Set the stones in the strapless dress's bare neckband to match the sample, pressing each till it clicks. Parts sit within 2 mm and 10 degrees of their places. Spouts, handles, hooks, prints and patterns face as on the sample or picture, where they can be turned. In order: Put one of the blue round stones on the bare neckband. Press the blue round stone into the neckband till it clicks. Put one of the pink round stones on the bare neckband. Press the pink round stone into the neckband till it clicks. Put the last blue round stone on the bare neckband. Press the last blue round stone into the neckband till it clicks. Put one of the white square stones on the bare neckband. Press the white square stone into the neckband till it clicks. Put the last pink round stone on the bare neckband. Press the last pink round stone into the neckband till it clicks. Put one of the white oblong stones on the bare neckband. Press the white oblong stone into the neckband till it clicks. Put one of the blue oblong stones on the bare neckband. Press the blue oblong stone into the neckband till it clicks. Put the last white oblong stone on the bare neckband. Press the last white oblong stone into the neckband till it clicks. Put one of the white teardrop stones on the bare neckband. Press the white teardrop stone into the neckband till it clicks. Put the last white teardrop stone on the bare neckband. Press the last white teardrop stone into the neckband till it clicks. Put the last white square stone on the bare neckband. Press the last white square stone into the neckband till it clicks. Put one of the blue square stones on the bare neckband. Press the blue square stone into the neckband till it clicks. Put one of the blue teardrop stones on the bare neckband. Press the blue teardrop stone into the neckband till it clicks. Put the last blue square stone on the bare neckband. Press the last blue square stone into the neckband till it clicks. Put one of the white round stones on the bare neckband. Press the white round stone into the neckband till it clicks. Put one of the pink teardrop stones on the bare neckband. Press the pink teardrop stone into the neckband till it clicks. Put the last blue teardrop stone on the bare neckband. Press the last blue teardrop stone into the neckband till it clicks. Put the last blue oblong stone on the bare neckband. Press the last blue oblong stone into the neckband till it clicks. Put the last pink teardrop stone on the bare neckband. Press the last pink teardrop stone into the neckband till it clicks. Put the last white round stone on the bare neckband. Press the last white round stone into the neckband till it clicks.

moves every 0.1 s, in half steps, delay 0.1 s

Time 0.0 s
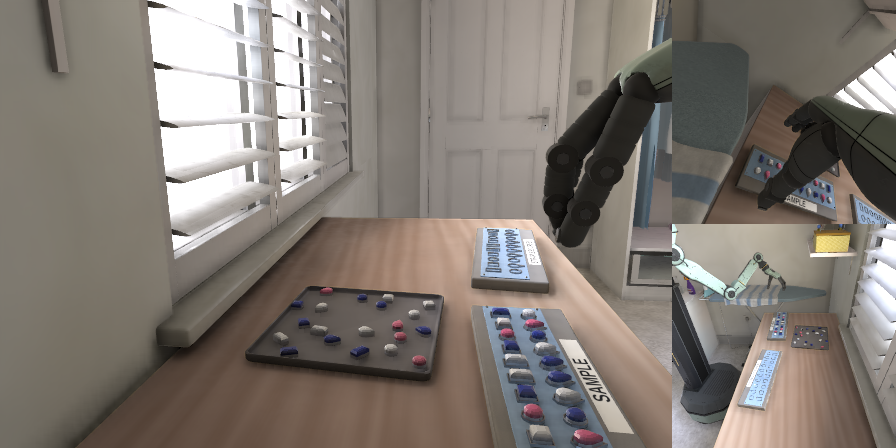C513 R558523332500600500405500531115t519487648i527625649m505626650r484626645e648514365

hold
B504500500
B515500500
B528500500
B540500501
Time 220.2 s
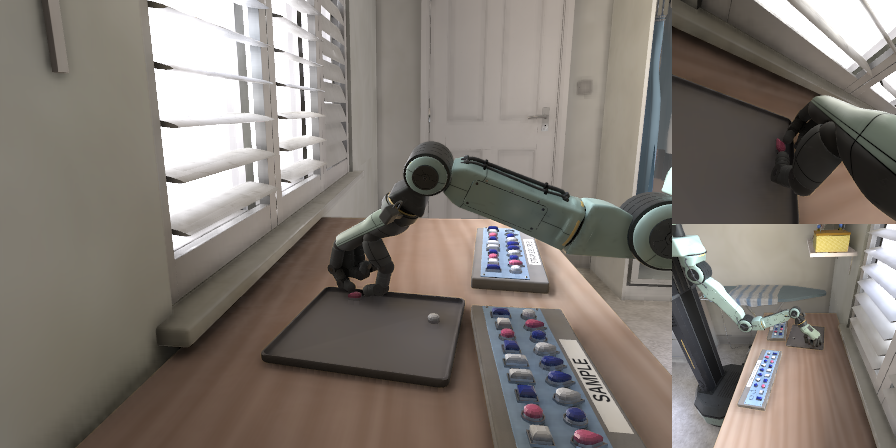C513 R509582459500600500423500563007t522537629i524575631m508552590r487549579e616548426

R509490509
R508494507
R503498503
hold
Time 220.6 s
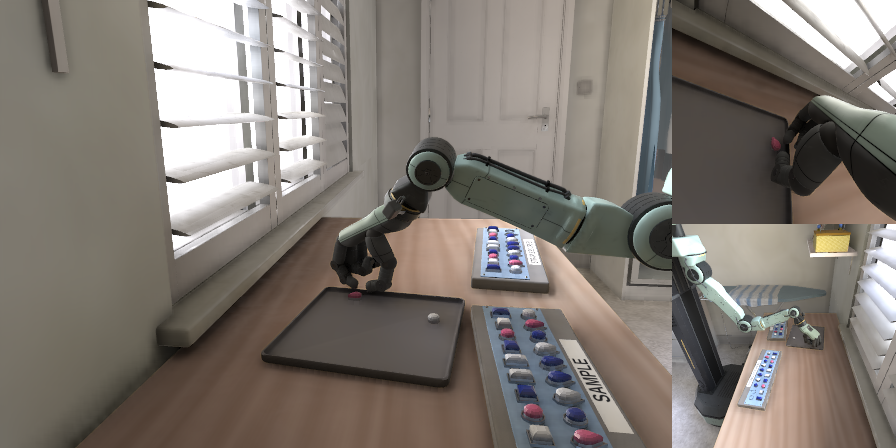C513 R510581461500600500423500563007t522537629i524575631m508552590r487549579e617548426

hold
R488506499500512500500
R479510496500520500500
R485510496500514500500
R495508498
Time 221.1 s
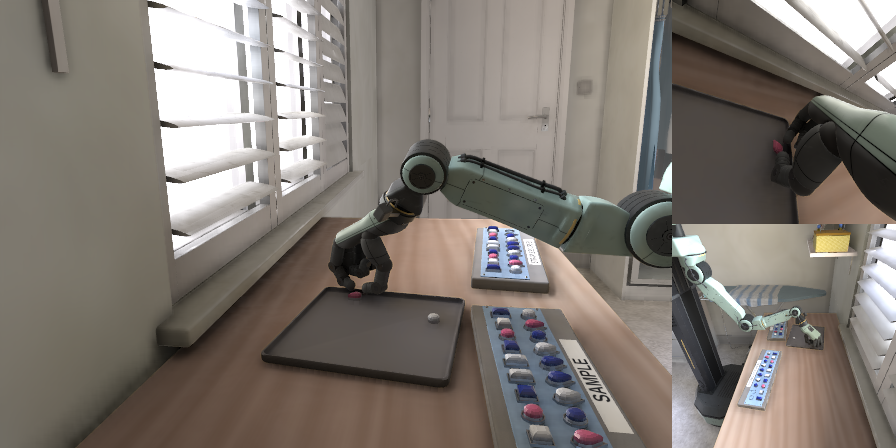C513 R508582460500600500428500569007t522537629i524575631m508552590r487549579e614547425

R500506500
R500506500
R500504500
hold
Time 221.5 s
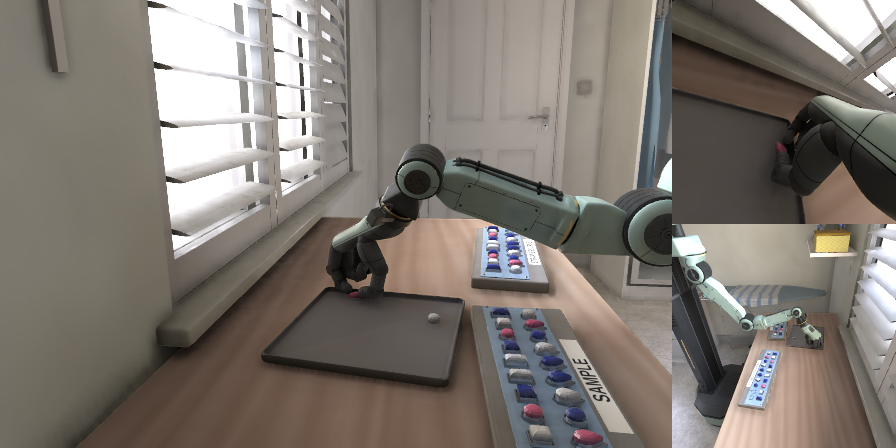C513 R507584460500600500429500571007t522537629i524575631m508552590r487549579e614546425

hold
Rt500499500i501496500
Ri501494500
hold
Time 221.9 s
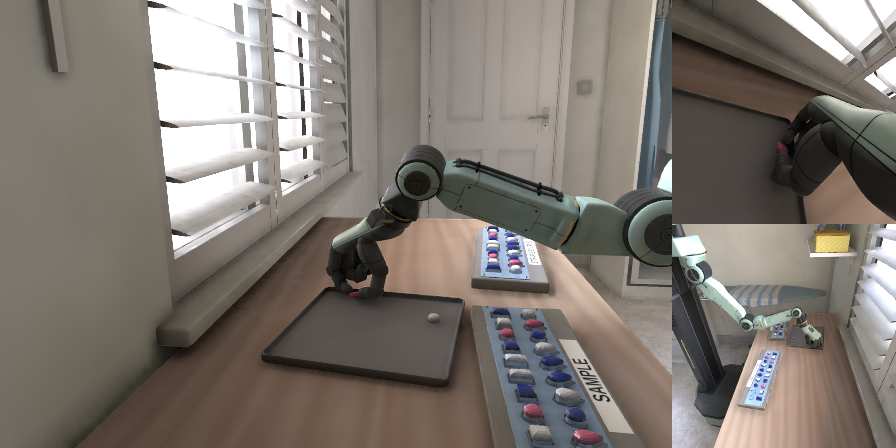C513 R507584460500600500429500570007t522537629i524574631m508552590r487549579e614546425

Ri500494500
Ri500494500
Ri500499500
Rt500504499i500499498m500500499r500500499
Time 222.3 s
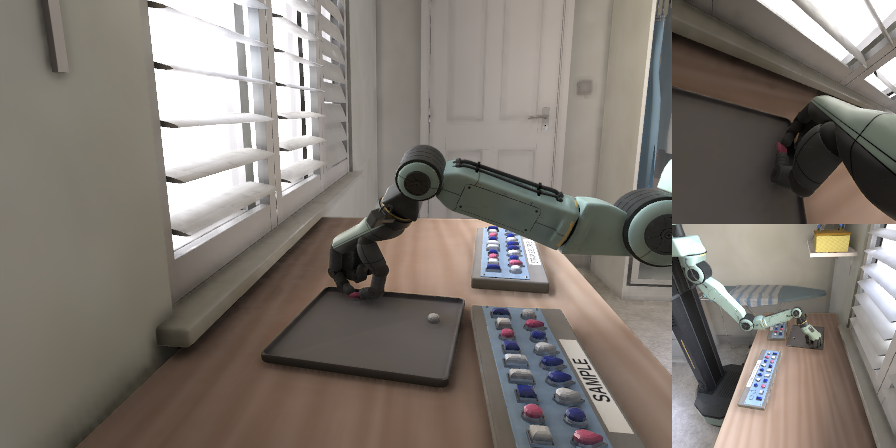C513 R507584460500600500429500571005t522536629i524567632m508552590r487549579e614546425

Rt500504498i500499497m500499496r500500496
R500498500t500505498i500497498
R500492500t500503499m500500496r500500496
R500484500m500500496r500500497
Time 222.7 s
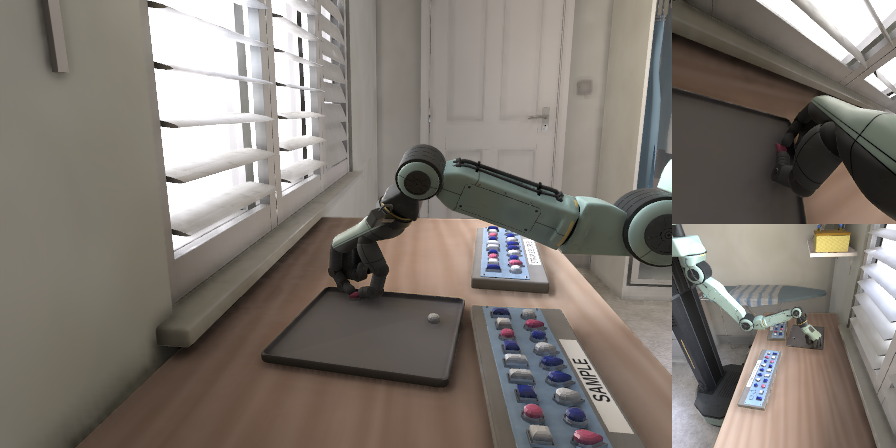C513 R507584460500600500429500571003t522538628i525567630m508552586r487549576e614546425

R500482500m500500496r500500497
R504482498500502500500m500500497r500501497
R506484495500506500500
R513488490500510500500m500501498
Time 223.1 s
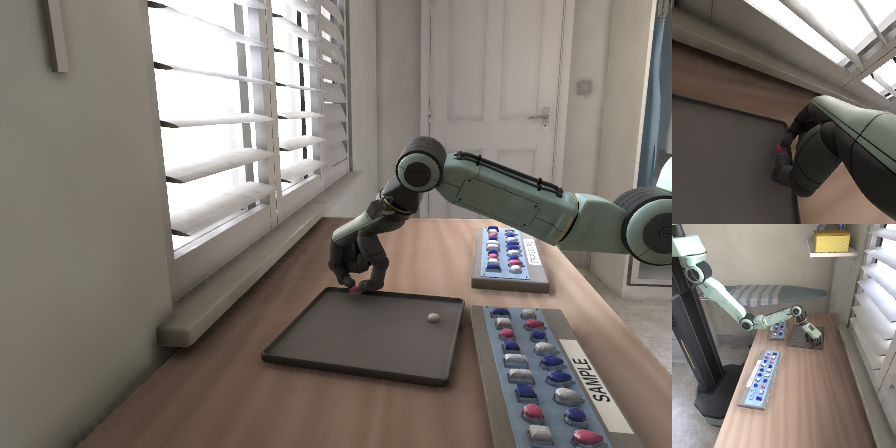C513 R507580460500600500430500571003t522538629i525567630m508552582r487549573e613546425

R519492485500514500500
R528496479500520500500
R535498475500526500500
R538500472500528500500
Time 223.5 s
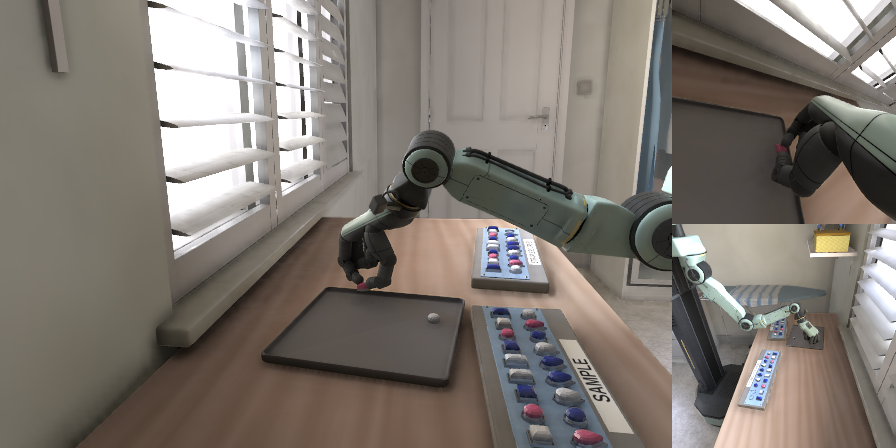C513 R512578457499600500438500578003t522538629i525567630m508553580r487550572e615548422

R538500472499526498500
R532502474501524497500
R527506481501520497500
R519512485499514498500
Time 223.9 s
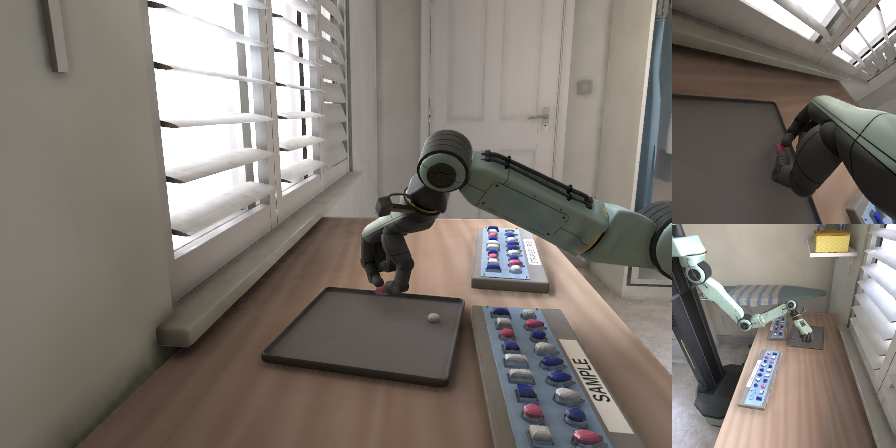C513 R520578450499600500456499590003t522538629i525567630m508553580r487550572e619551417

R513518490499510498500
R506520495
R502516499500502500500
R500512500
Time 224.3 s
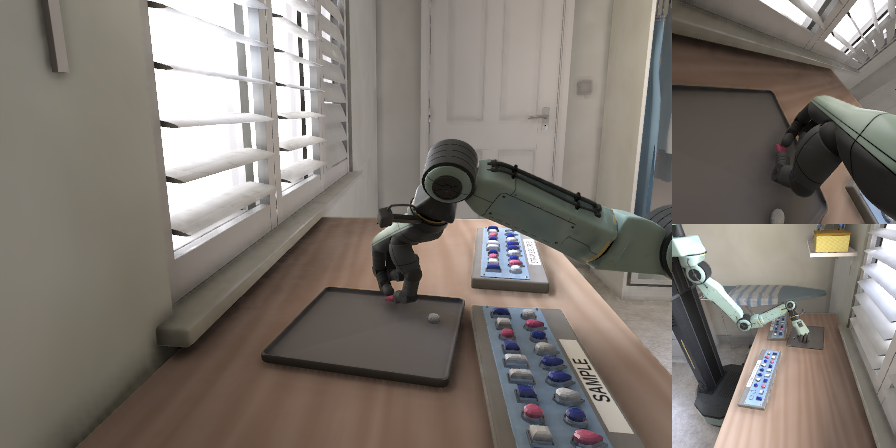C513 R523582449500600500462500593003t522538629i525567630m508553580r487550572e620551416

R502508499
R502504499
R500502500
hold
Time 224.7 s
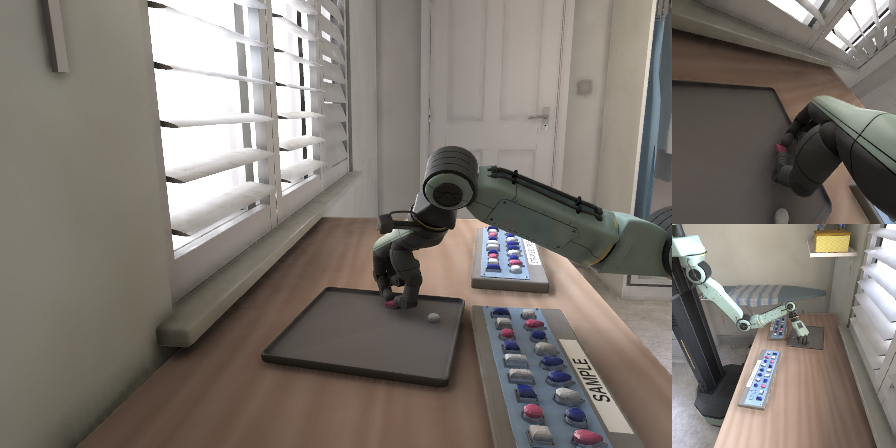C513 R523583448500600500462500593003t522538629i525567630m508553580r487550572e621552416

hold
R500502500t500502499i500499499
Rt501500500i500499500
Rt500499500i500501500
R500500500
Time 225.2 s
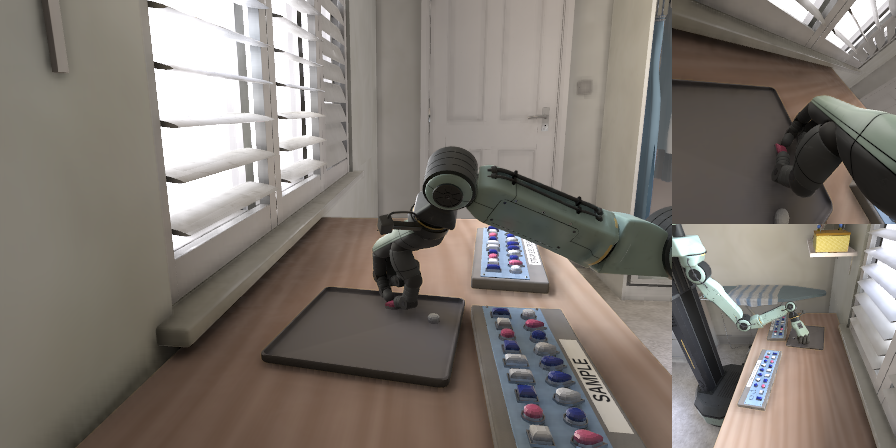C513 R523584448500600500462500593003t522538629i525567630m508553580r487550572e621552416

R500492500t500498500i500502500
R498486501500498500500t500498500i500502500
R491488500500484500500t500496500i499508500m500500504r500499503
R486494498500468500500i499509500m500499506r500499505
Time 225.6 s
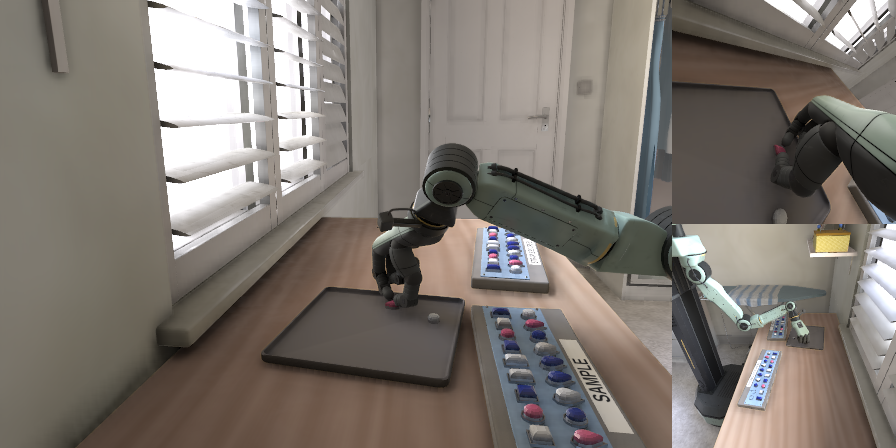C513 R523582449500600500460500592007t522535629i525569630m508553580r487550572e621551417

R490498498500456500500t500499500i499507500m500500507r500499506
R498500501500446500500t500501500m499500505r500500505
R501500502500436500500t500502500m499500503r500500503
R500500500498432501500m500500502r500500502
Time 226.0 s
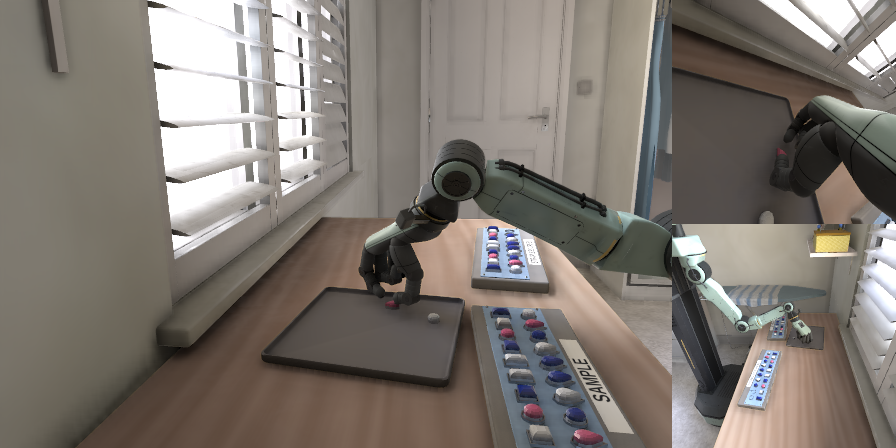C513 R521582448501600500430500571012t522534629i523578630m508552588r487549578e626554420

R500500500498430501500
R501500502498428501500
R500498500499428503500
R500498500499430503500
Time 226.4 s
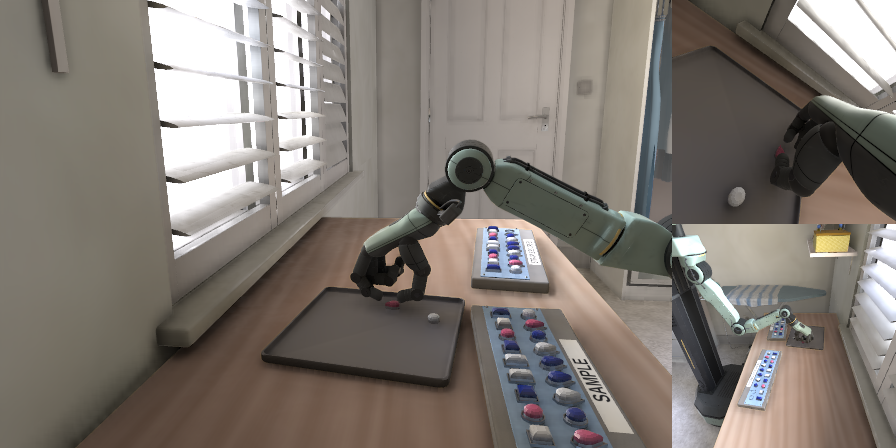C513 R521582448501600500403500525011t522535629i523578630m508552589r487548580e629555425

R501500502498430501500
R499500503497428499500
R498500501499426498500
R500500500500424500500
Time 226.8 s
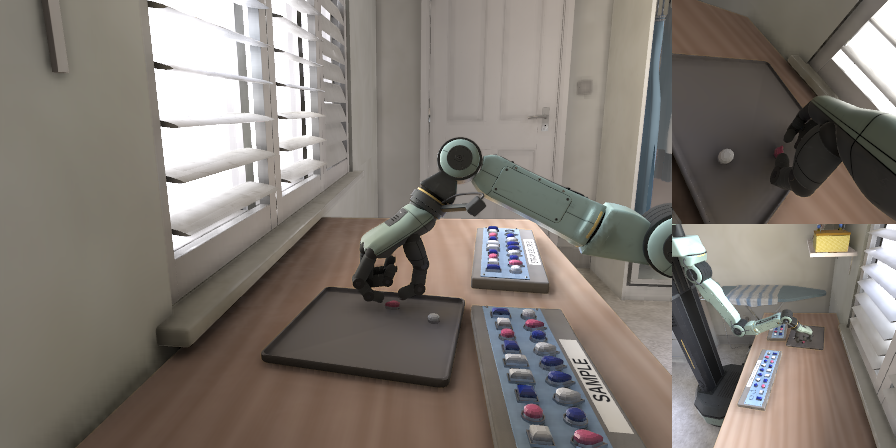C513 R521581448500600501403500478011t522535629i523578630m508552589r487548580e625552431

R502500499497422499500
R501498502497420499500
R500498500497430499500
R500498500499448498500
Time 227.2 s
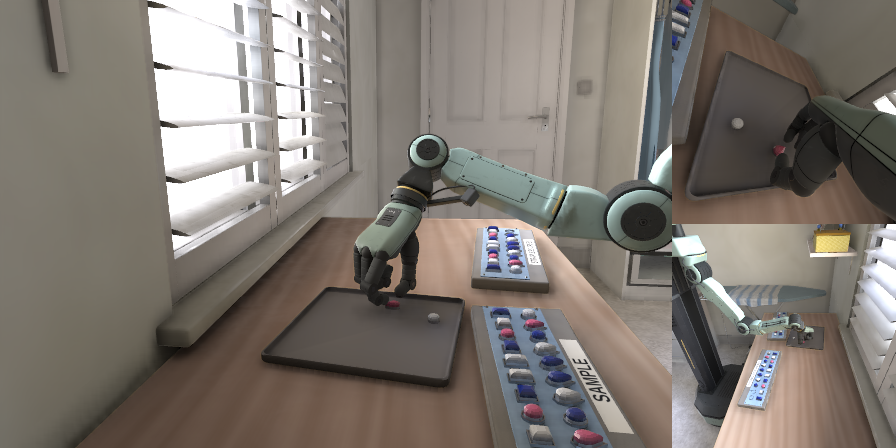C513 R521581448499600500437500422011t522535629i523578630m508552589r487548580e612541441

R500498500499468498500
hold
hold
hold
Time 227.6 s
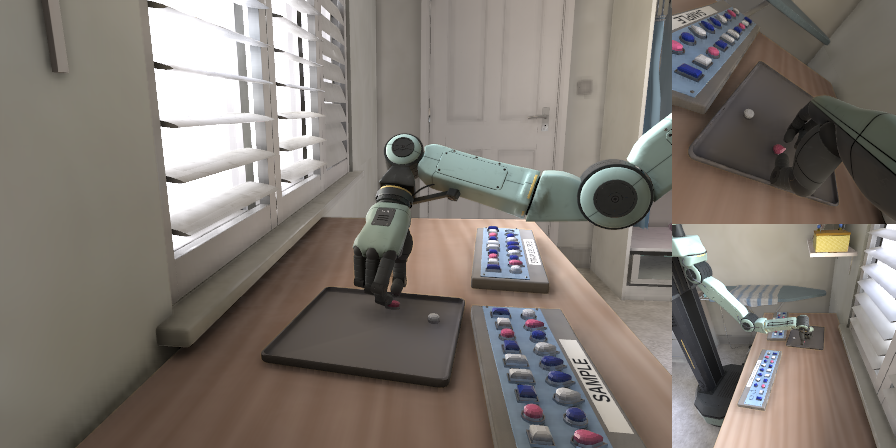C513 R521581448500600500454500411011t522535629i523578630m508552589r487548580e608537443

R504506494500484500500t500501500i500498500
R507512490500470500500t500504500i500495500
R503512492500478500500
R501508497t500504500i500495500
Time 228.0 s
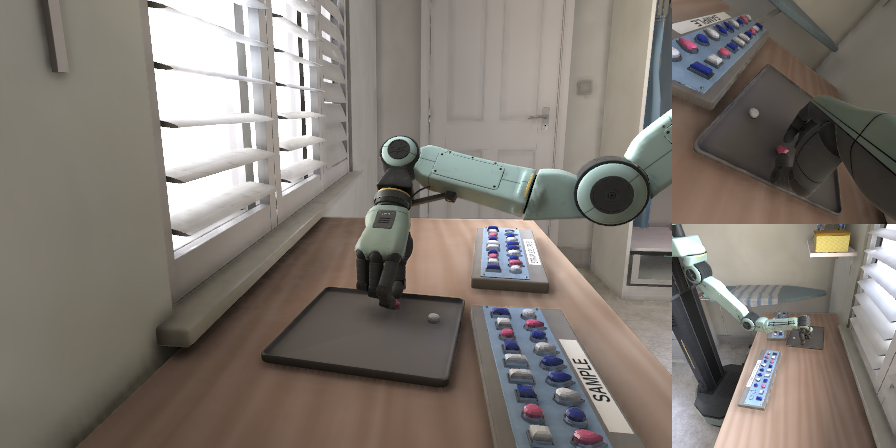C513 R522583447500600500464500407009t522536629i523576631m508552589r487548580e606535443

R500504500i500495500
Rt500499500i500495500
Rt500496500i501495500
Rt500499499i500499499
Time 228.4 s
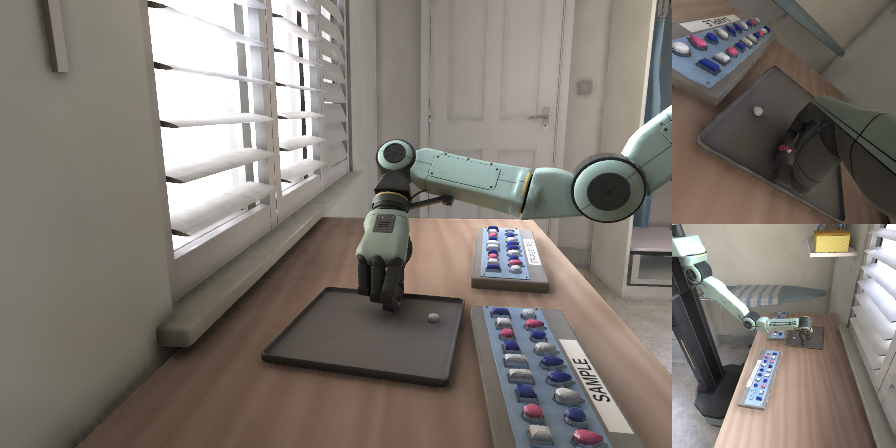C513 R522584447500600500467500406003t522538629i524570631m508552589r487548580e605534443

Rt500503499i500499499m500500497r500500497
Rt500502499m500500496r500500496
Rt500502500
R500498500t500502500i500498499m500500496r500500497
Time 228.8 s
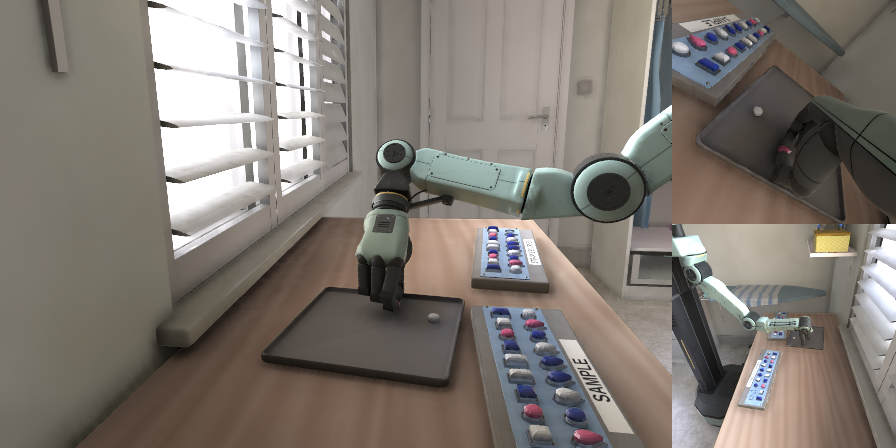C513 R522584447500600500467500406003t522538628i524569630m508553587r487549577e605534443

R500492500r500501497
R500486500i500497499
R500484500t500503499
R500484500m500500499
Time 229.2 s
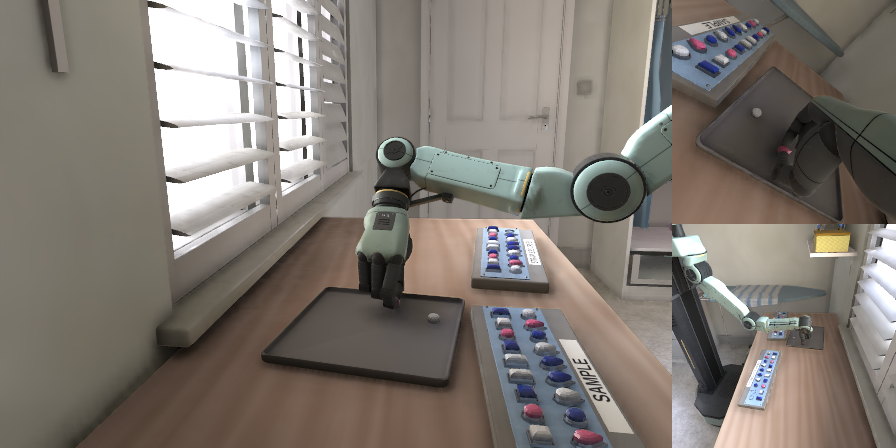C513 R522582447500600500467500406003t522538629i524569630m508553583r487549573e605534443

R500490500
hold
hold
R508484507500508500500
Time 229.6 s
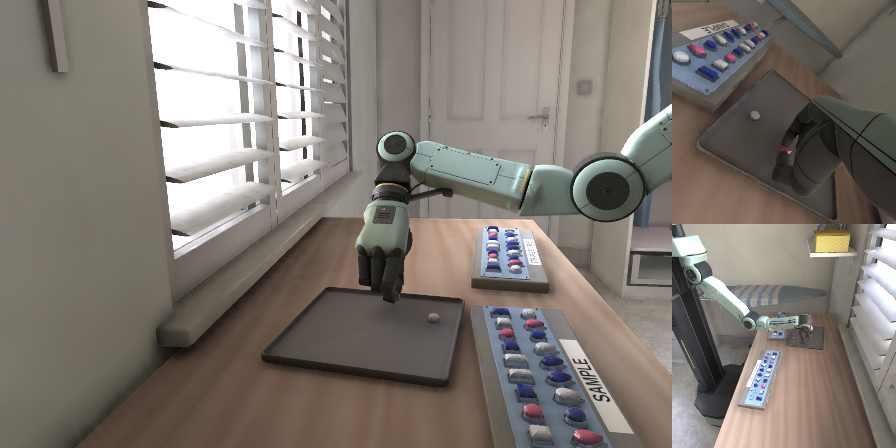C513 R522580447500600500467500406003t522538629i524569631m508553582r487549573e605534443

R516468517500516500500
R523468527500526500500
R528476533500534500500t501503499
R532484536500538500500t501504499i501497499m500500499r500500499
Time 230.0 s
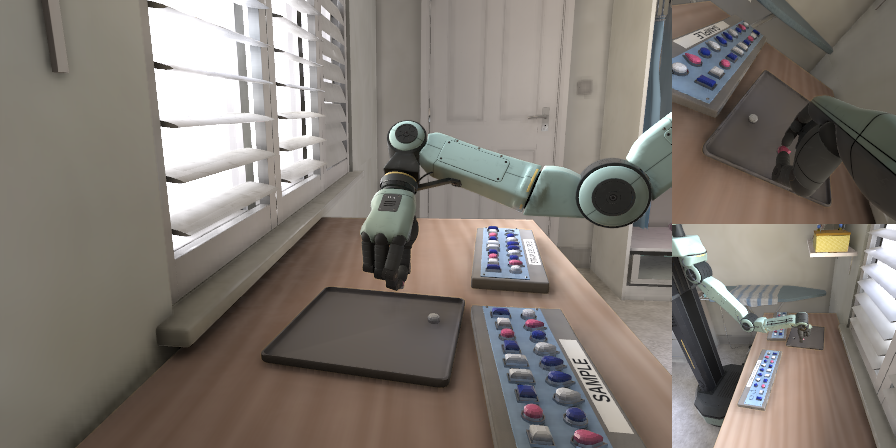C513 R525575450500600500456500410003t522538629i524569631m508553582r487550573e609537444

R532492536500538500500
R532498536499536498500r500501498
R532500536499536498500i500496498m500500499
R532502536500536500500
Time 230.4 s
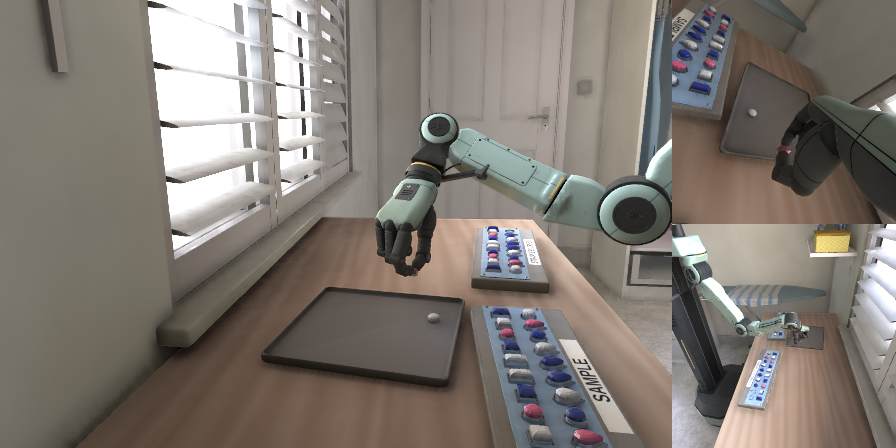C513 R532573458500600500432500427003t522539629i525569631m508553581r487550572e619545444

R532500536502538499500
R532500536502538499500
R532500536500536500500
R532500536500536500500
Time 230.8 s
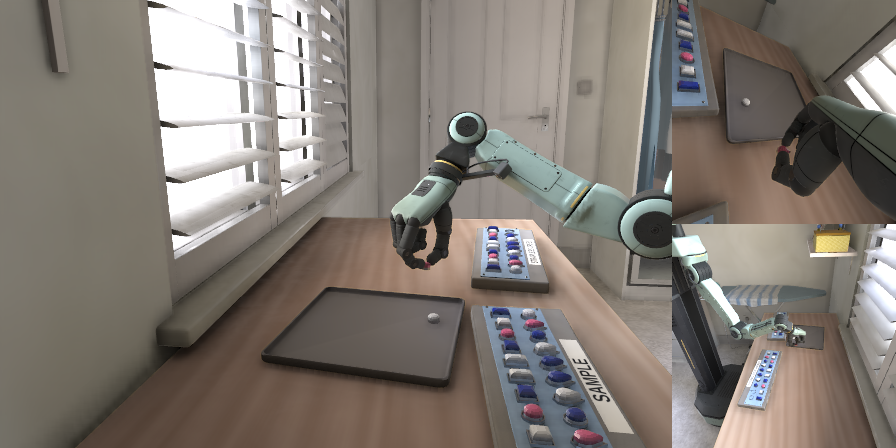C513 R539573467500600500412500452003t522539629i524569631m508553580r487550571e630551443

R531500534500536500500
R530500537502538499500
R532502536502538499500
R532500536500536500500
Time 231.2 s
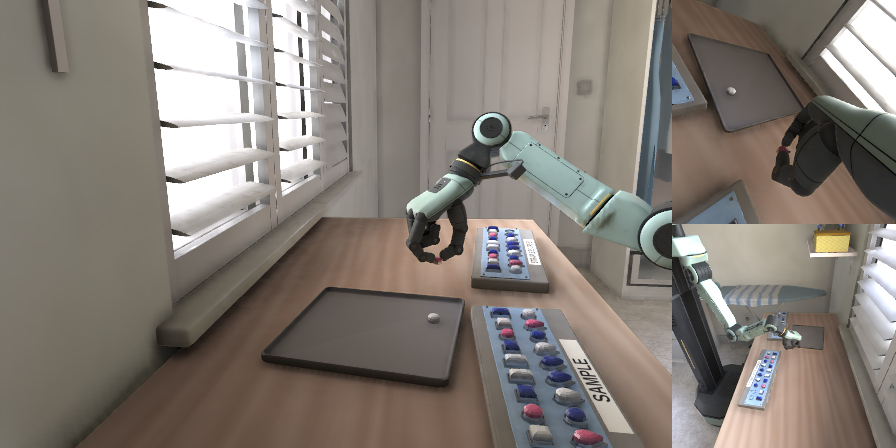C513 R546572476500600500402500479003t522539629i524569631m508553580r487550571e637555440

R531500534500536500500
R531500534502536499500
R532500536502538499500
R532500536500538500500
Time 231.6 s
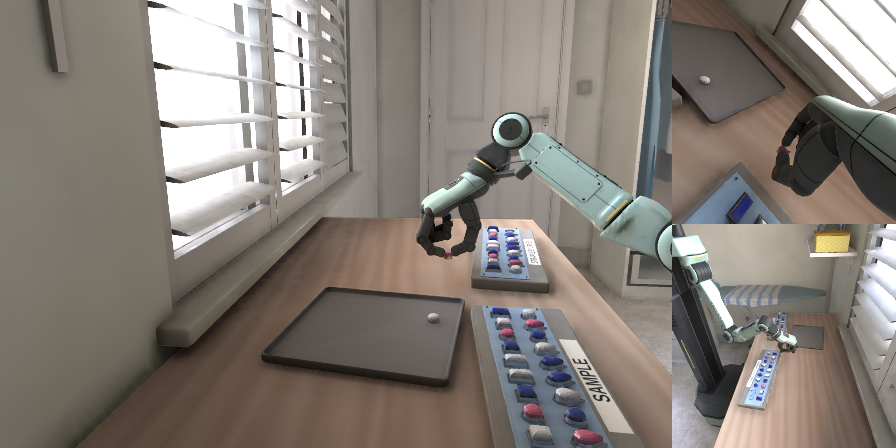C513 R553573484500600500400500508003t522539629i524569631m508553580r487550571e642558438

R530500537500536500500
R532500536499536498500
R532502536501536497500
R529500535502536499500
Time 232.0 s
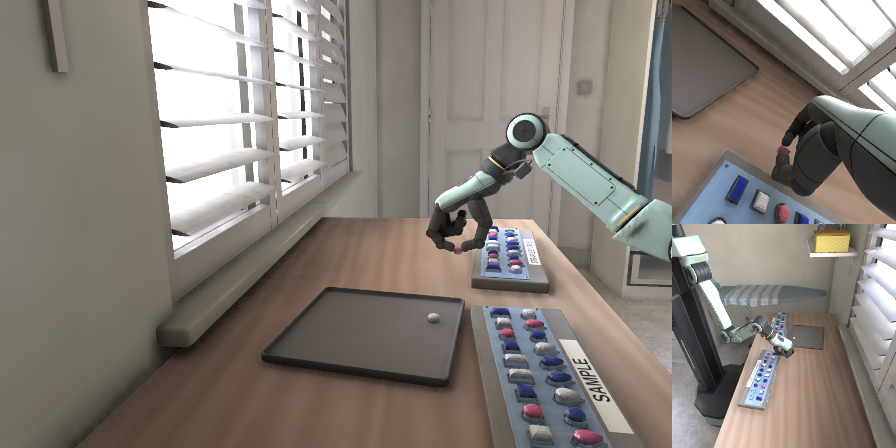C513 R560573491500600499405500532003t522539629i524569631m508553580r487550571e645559437

R531500534502538499500
R532500536502538499500
R532500536500538500500
R532500536500536500500
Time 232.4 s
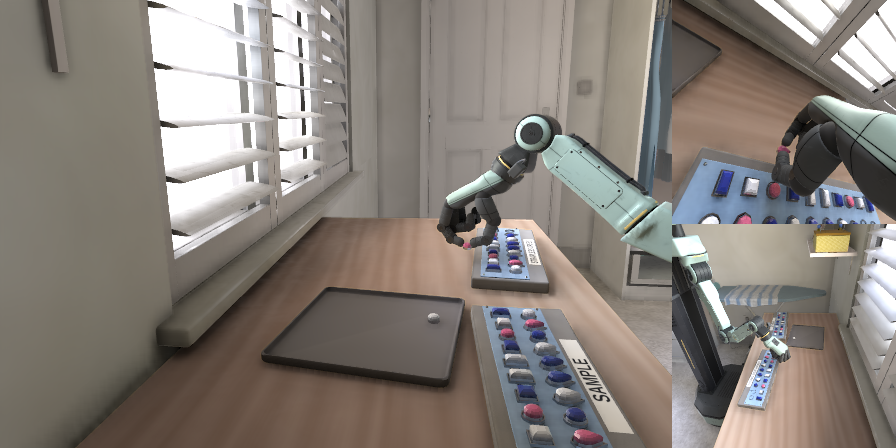C513 R566573499500600500418500558003t522539629i524569631m508553580r487550571e648560435

R532500536502536499500
R532500536502538499500
R531500534501538497500
R531500534499536498500
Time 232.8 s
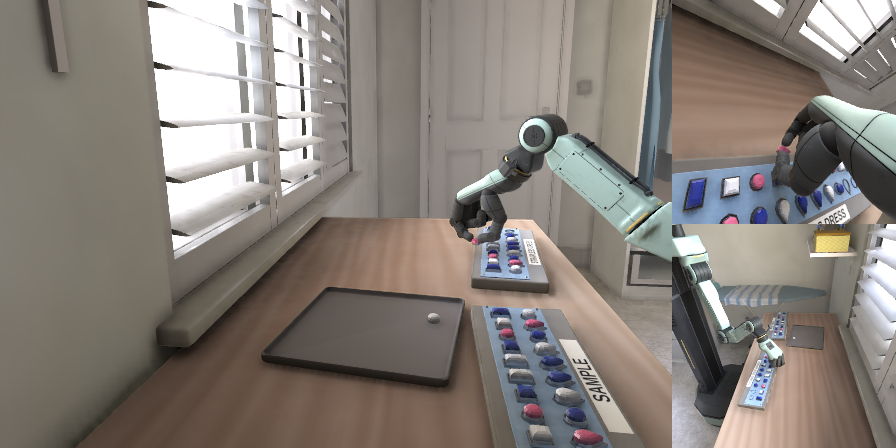C513 R574573508499600500441500581003t522539629i524569631m508553580r487550571e649560436

R530500537500536500500
R531500539502538499500
R532498536502538499500
R531498534502536499500
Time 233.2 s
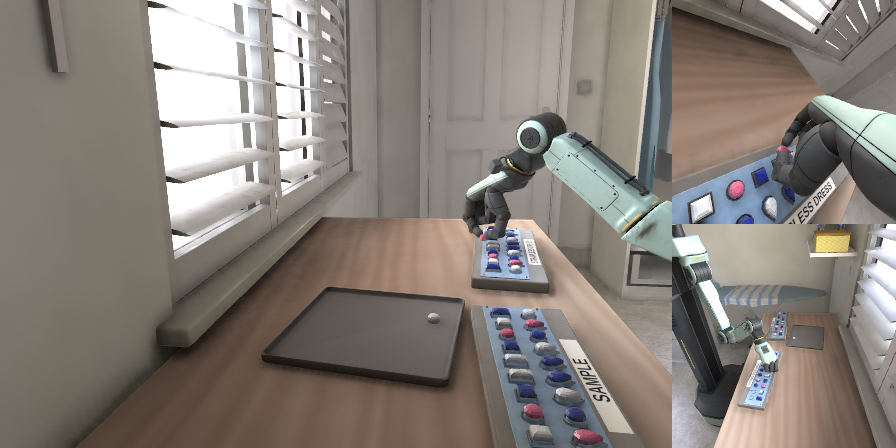C513 R581573516499600500467500594003t522539629i524569631m508553580r487550571e648560437

R531500534501536497500
R532500536499538498500
R530500537500538500500
R530500537502536499500
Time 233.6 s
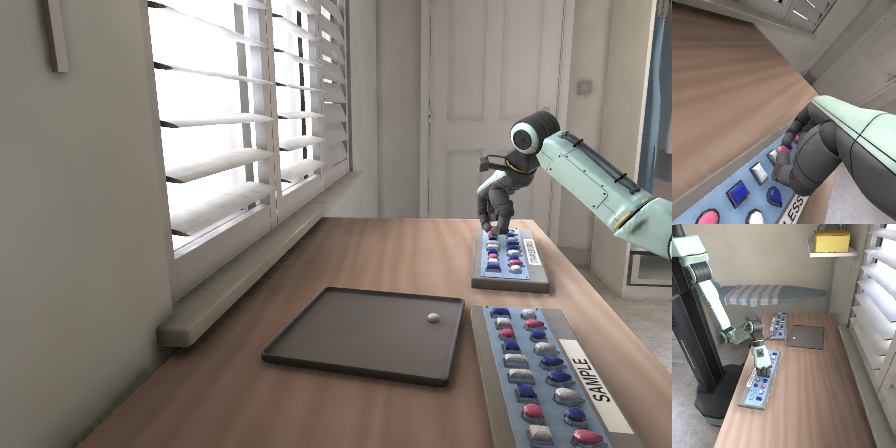C513 R588573523500600500491500600003t522539629i524569631m508553580r487550571e646559440

R532500536502536499500
R532500536500536500500
R531500534499538498500
R532498536499538498500
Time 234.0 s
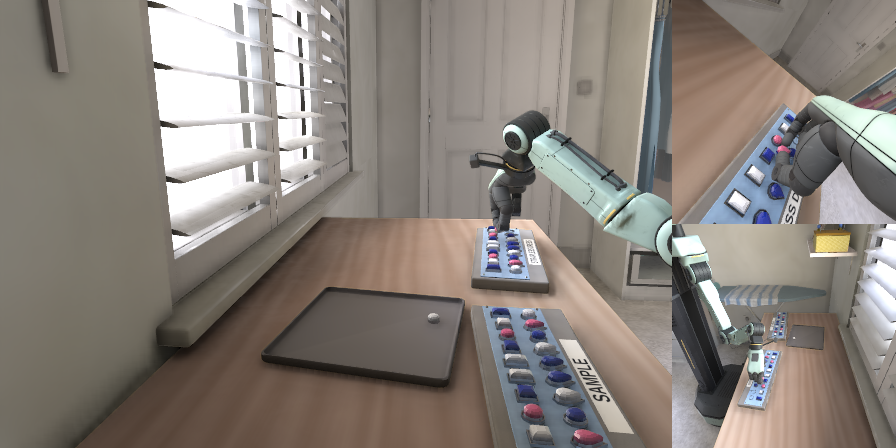C513 R595573532499600500523500597003t522539629i524569631m508553580r487550571e643556446

R532500536500536500500
R529502535502534499500
R527506530502532499500
R515504518500520500500
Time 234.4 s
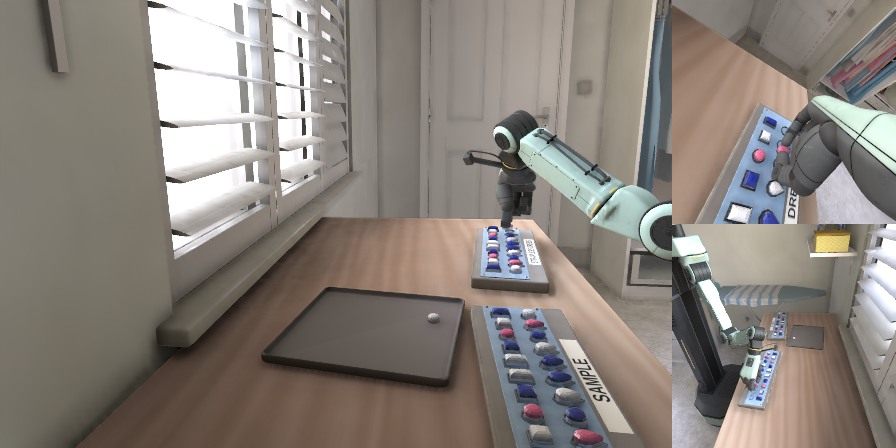C513 R601573539499600500546500589003t522539629i524569631m508553580r487550571e641553451

hold
hold
hold
R504510505502504499500
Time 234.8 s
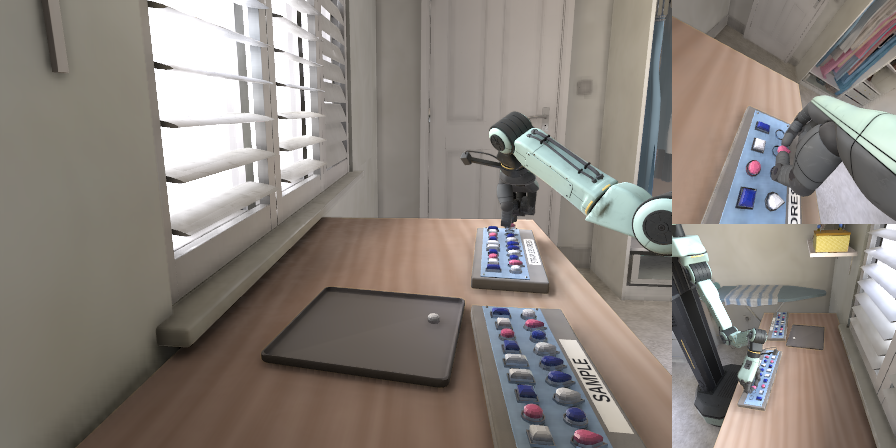C513 R603574541499600500554500584003t522539629i524569631m508553580r487550571e640552453

R509518509500508500500
R507514506499506498500
hold
R500500500500502500500
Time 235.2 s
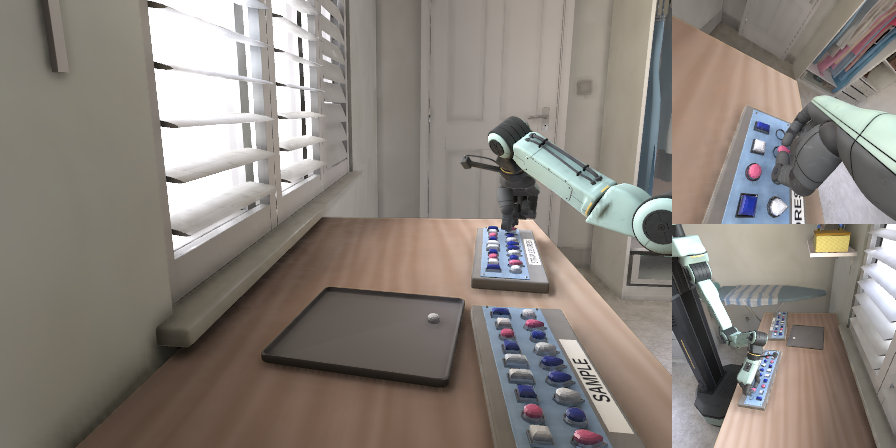C513 R604576543500600500557500582003t522539629i524569631m508553580r487550571e640552453

hold
hold
R500508500500502500500t500503499i501497499
R500516500500504500500t500501500i500499500
